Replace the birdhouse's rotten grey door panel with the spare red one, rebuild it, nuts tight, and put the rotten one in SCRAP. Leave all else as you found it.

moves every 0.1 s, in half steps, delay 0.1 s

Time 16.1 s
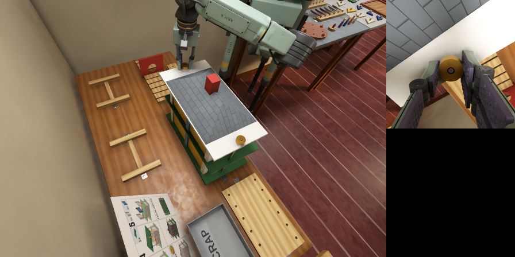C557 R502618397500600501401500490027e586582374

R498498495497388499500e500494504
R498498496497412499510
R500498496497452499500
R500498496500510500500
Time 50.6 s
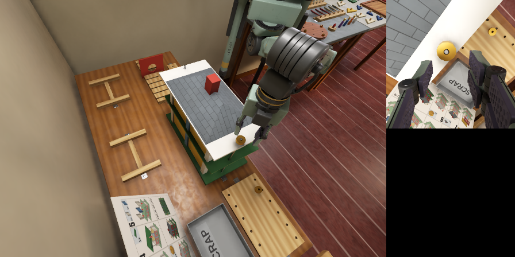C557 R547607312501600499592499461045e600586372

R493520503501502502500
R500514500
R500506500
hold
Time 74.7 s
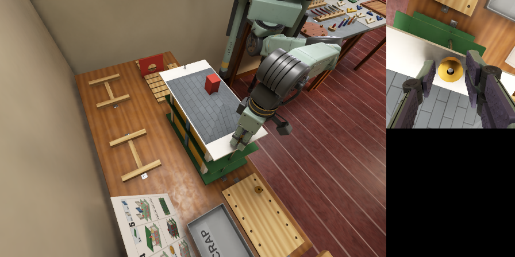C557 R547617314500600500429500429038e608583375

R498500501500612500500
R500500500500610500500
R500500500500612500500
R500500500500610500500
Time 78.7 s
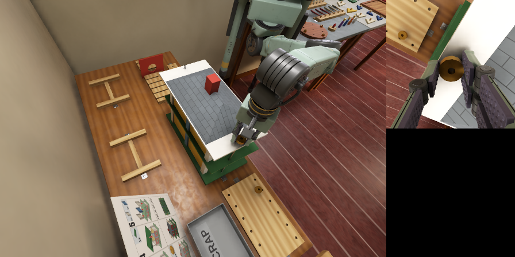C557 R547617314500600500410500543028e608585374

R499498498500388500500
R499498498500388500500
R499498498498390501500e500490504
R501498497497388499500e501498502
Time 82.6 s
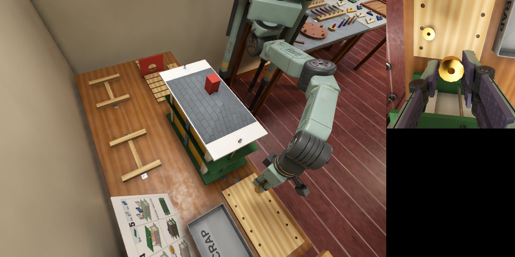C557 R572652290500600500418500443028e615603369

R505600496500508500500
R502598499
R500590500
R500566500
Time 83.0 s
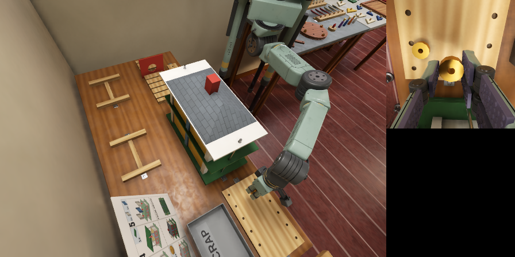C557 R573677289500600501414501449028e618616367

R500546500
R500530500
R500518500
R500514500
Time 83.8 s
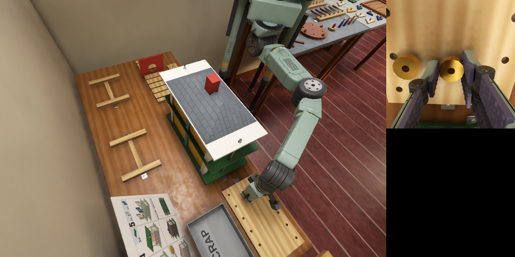C557 R573689289500600500414500449028e619620367

hold
hold
hold
hold
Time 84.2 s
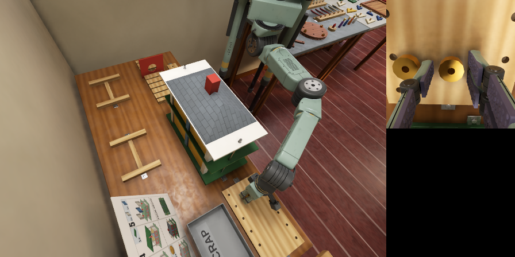C557 R573689289500600500413500450044e619620367

hold
hold
R500488500498502501500
R500474500499508503500
R500450500497516503500
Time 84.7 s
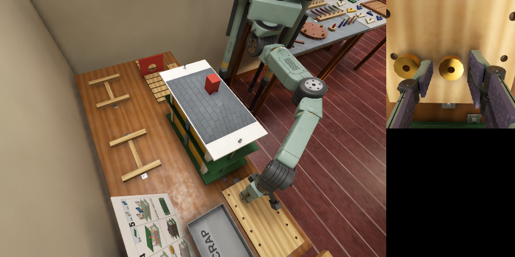C557 R573688289500600500413499451044e619620367

R500430500497524503500
R500408500496530506500
R500396500494534507500
R500390500494536507500
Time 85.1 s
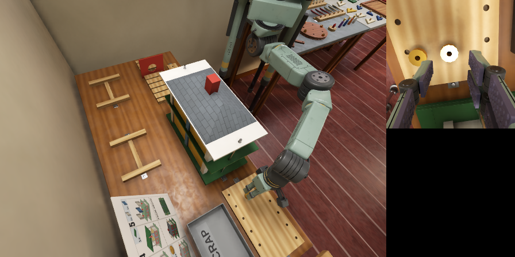C557 R573671289496600497405495469044e621613368

R499392503494536507500
R499392503494536505500
R500390504494536505500
R497392508494536505500
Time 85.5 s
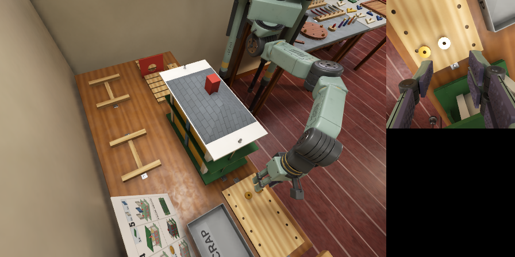C557 R573647290490599494401490496044e623603371

R497390508491536504516
R498392510491536504500
R498396514491536504500
R494402520491534504500
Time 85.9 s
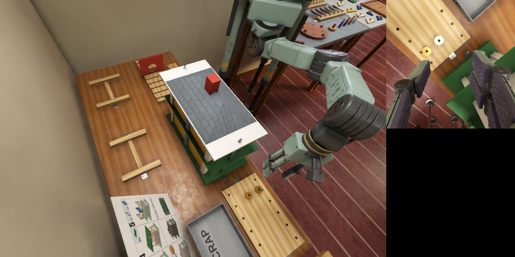C557 R572620292483598491405487528059e620591374

R488408527489534505500
R480420538488536503500
R473432547488536503500
R464446560488534503500
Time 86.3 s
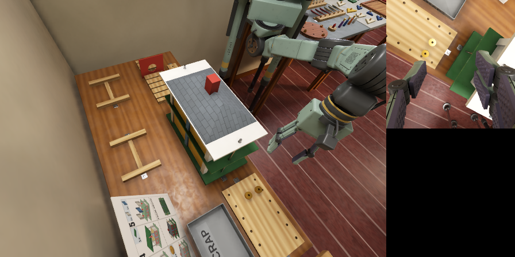C557 R568601300477597487417488554060e621584378

R458454572487534501500
R451464581487534501500
R445470587488534503500
R440476591488534503500
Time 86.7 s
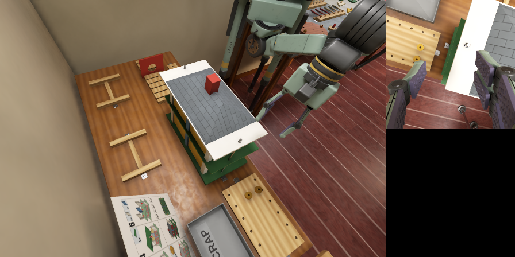C557 R559594315473595484431493572060e627581383

R440478591490530502500e517500508
R438482587492524501500e500514491
R437486588492520501500e492512488
R433492585495514502500
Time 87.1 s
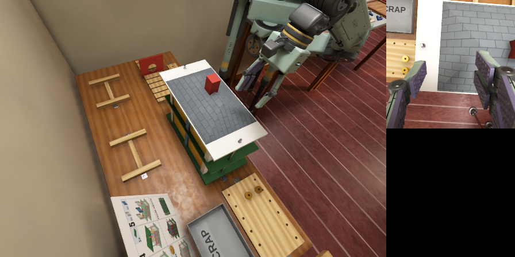C557 R545589337469593481449500586060e631581384

R432494583498510501500
R435498575e473490493
R446500560e469506479
R463502543e474510481
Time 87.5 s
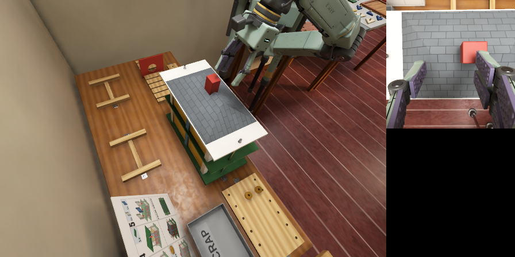C557 R532588352468593481453501588060e627579384

R478502525
R490500511
hold
hold
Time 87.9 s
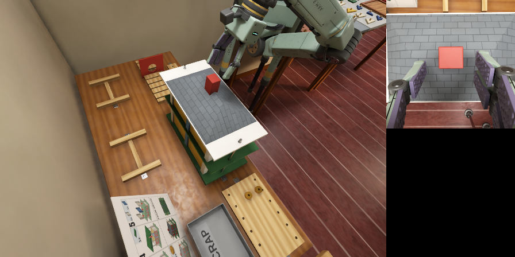C557 R528588357468593482453501588060e623580381

R500500500
R500502500500500500490
R497508499
R495518498
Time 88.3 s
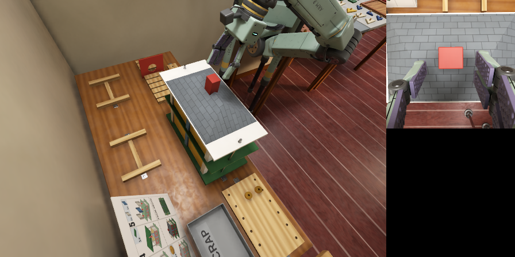C557 R528588357468593482453501588058e623580381

R491532495
R488544492
R487550491
R486548493
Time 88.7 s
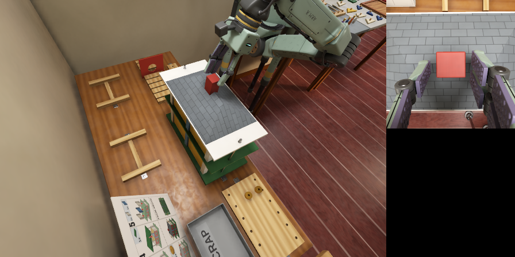C557 R526596356468593482453501588050e624583380

R489538496
R495524498
R497512499
hold
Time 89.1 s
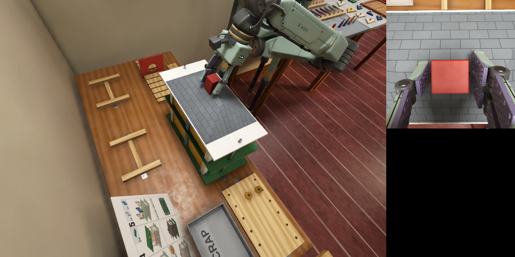C557 R524603355468593482453501588050e624586378

hold
R502500499501500502460
R502500499501500502460
R500500500500500500460
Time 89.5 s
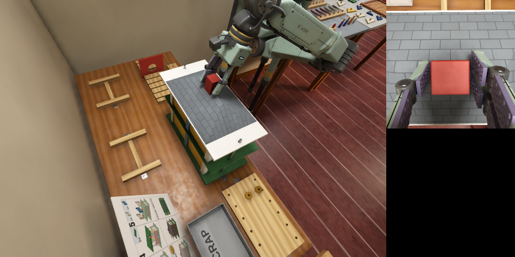C557 R524603355467593482453500588043e625587378

R498498501499500498460
R500500500500500500464
hold
R500500500498502501500
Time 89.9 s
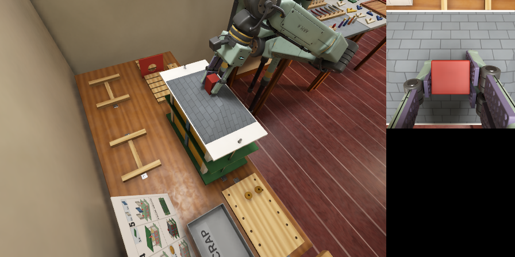C557 R524603355467593482453500588036e624587378

hold
hold
hold
R500488500
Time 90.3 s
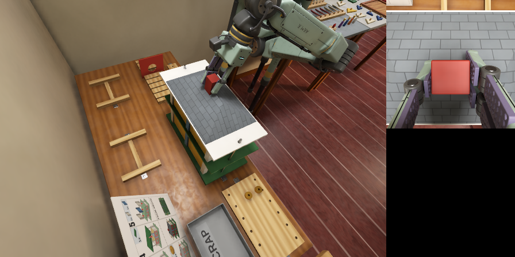C557 R524603355467593482453500588036e624587378

R500474500
R500454500
R499438503
R490440507
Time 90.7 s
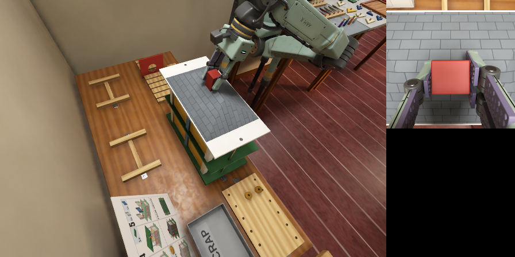C557 R524597355467593482453500588036e623584379

R477452513e467478500
R457474522e449498484
R434490534e436502481
R416500542e428494487
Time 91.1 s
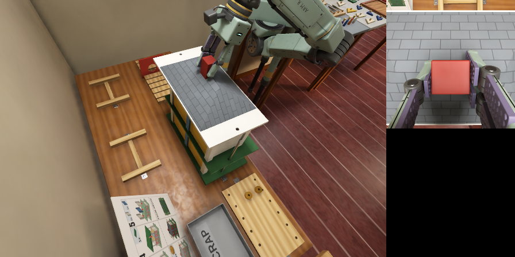C557 R515589360467593482453501588036e611580377

R407500547e412500485
R404500550500500500500e407498489
R400502552e408492500
R400500552e400502502
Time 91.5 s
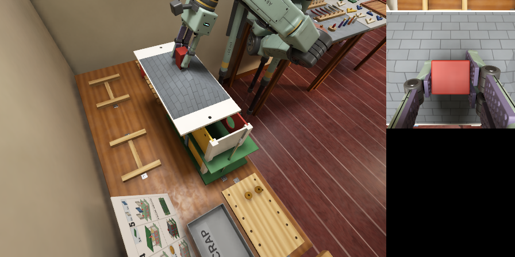C557 R494590370468593482453501588036e591579376

R402500551e400508506
R400502550e405496519
R401500549e409492528
R400498552e399506530
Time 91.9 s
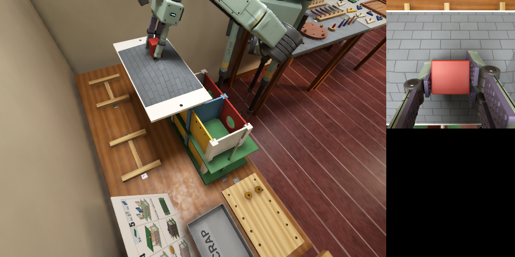C557 R472591381468593482453501588036e569579380

R402502551e402510536
R404510550e412506542
R402514551
R409522550
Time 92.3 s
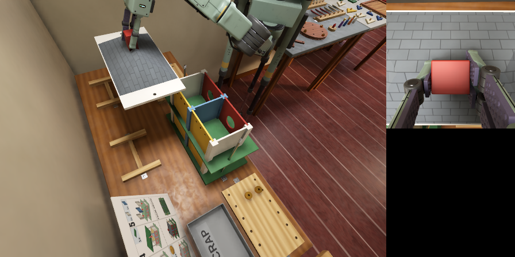C557 R453593391468593482453501588036e552580386

R409532552
R415542550
R419552548
R427562546
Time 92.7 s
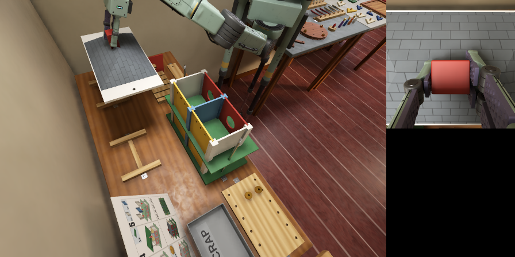C557 R431603404468593482453501588036e532584401

R430568545501500502500
R433574546
R437576544
R440576542
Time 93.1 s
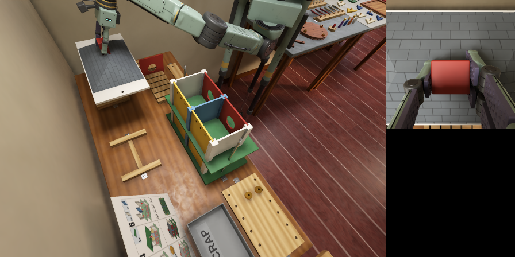C557 R418618413467593482453500588036e523590408

R439576541
R439582541
R446584536
R452590530
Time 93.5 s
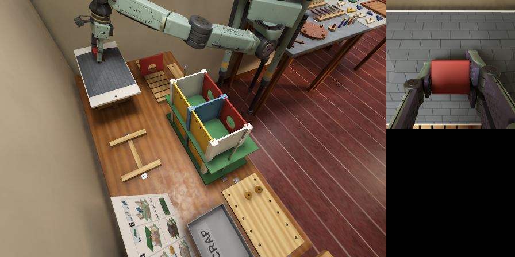C557 R403638423467593482453500588036e511602423

R462594522
R474596514
R481592506
R489570500
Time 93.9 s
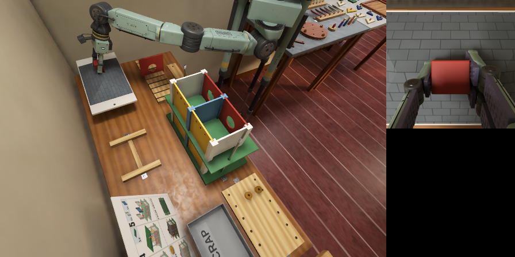C557 R396660428467593482453500588036e506613430

R497548497
R499530498
R501518497
R502512499
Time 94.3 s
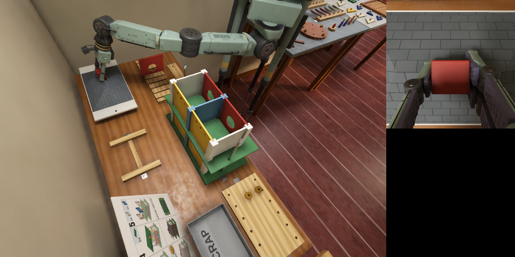C557 R396668427467593482453500588036e506617429

R502510499
R500506500
R500504500500500500522
hold
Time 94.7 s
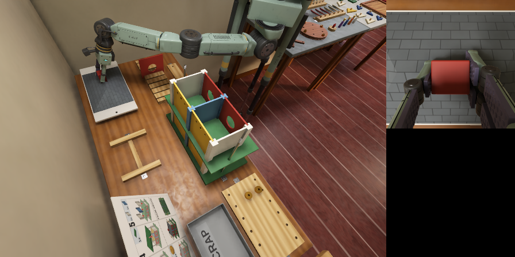C557 R396670427467593482453500588036e506618429

hold
hold
hold
hold
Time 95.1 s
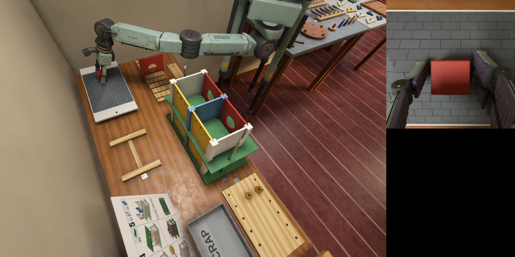C557 R396670427467593482453500588058e506618429

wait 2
R503490501
R508476503
R514454507
R520436511
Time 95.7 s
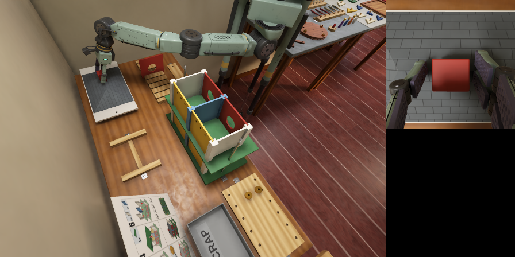C557 R397667428467593482453500588058e507615426

R525416513
R532406516499502498500
R542404514498506496500
R553410511498508495500
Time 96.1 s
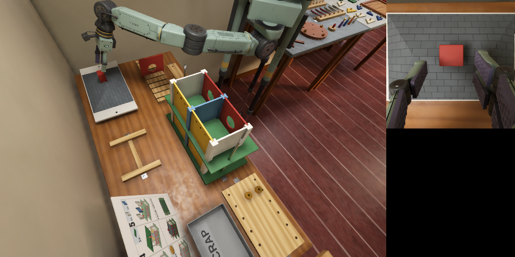C557 R402650430467593482453500588058e510608422

R566420505497514493500
R578430502497520493500e541466440
R585436499496522491500e545470440
R590438499495522489500e549460449
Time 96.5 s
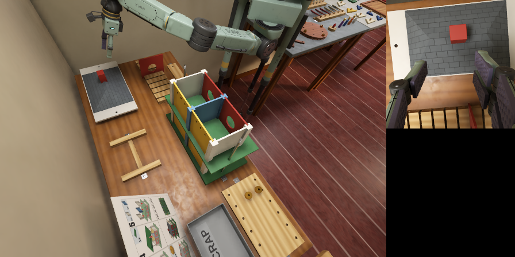C557 R418631432468593483465505593058e520596408

R590440499497524488500e548462456
R589442497497524488500
R593446491497524488500
R594452488497526488500
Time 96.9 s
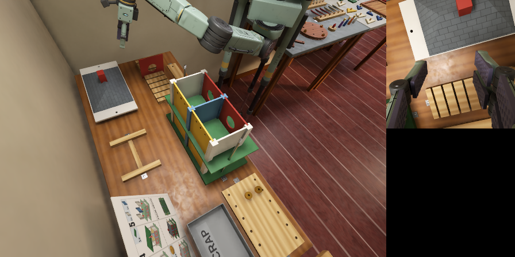C557 R435619431472595485480510598058e529590401

R597462480497526488500
R600470474498526490500
R600480468498526490500
R600488464497526488500e566510448
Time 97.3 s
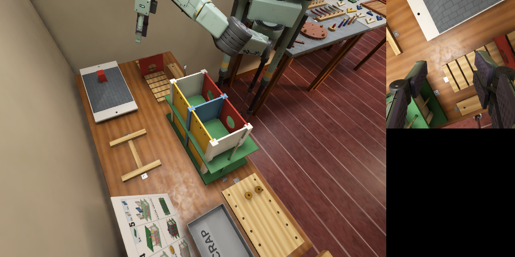C557 R456610427475596487500514599058e542585390

R600494459498524490500e567516450
R599498457498524490500e573520452
R599500457500524489500e577518456
R598500455500524489500e594500464
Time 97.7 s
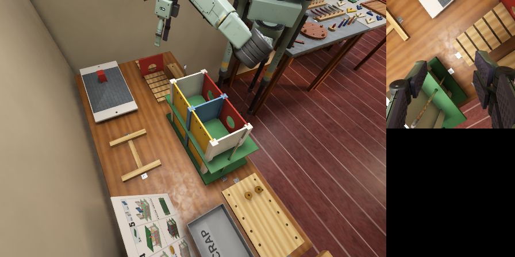C557 R478609419478597488519516597058e558588379

R598500455498524490500e600496472
R599500457498526490500e605494481
R597500458500526491500e603502484
R599498457500526491500e608500491
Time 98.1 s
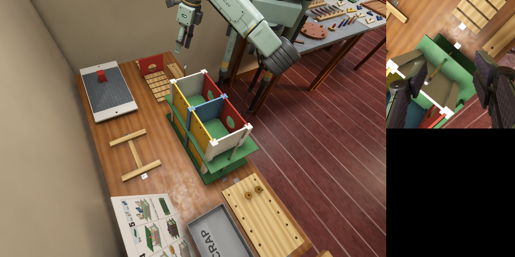C557 R500609409482598490538516591058e580588372

R600498455500526491500e615496501
R598498455500524491500e610498510
R599498457500524491500e611502518
R597500458501524493500e608504526
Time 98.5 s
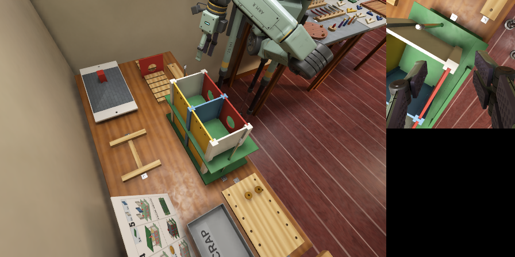C557 R522608400486599492555514582058e604588372

R598502455499526494500e616500538
R596508454498526496500e613508541
R589526453494526501500e613522545
R576546455491526509500e615534555
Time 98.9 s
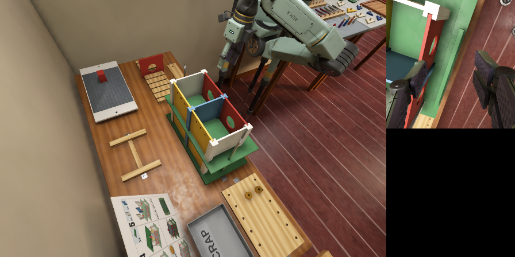C557 R543609390488599494570513570058e629589379

R557564457486522517500e617546565
R538576463481518522492e595576549
R526586466478516525500e576610536
R516584468479514527500
